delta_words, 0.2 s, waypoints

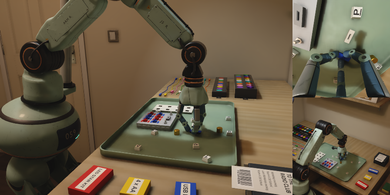R 146 332 779, 0 100 0, 90 0 -43, 14, tips 0 -16 146, 13 7 146, -13 7 146. Base. Camera 352, -1 27 96, 100 4 0

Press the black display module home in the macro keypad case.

R right 15 down 1 near 7 cw 6 close 14t500502499i494500498m504499499 B500500500
